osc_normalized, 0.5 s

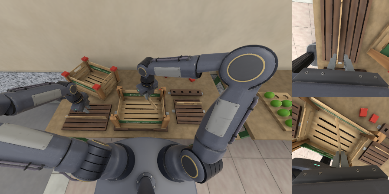R 394 -4 223, -3 -2 -100, 54 -84 0, 5. L 349 391 132, 0 -1 -100, 100 0 0, 24. Base. Camera 43 3 746, 56 1 -83, 1 -100 0

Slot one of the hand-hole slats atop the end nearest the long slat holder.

[0.006, 0.722, -0.001, -0.007, 0.010, -0.514, 1.00, -0.020, 0.052, -0.012, 0.000, 0.000, 0.000, 0.57, 0.000, 0.000, 0.000]
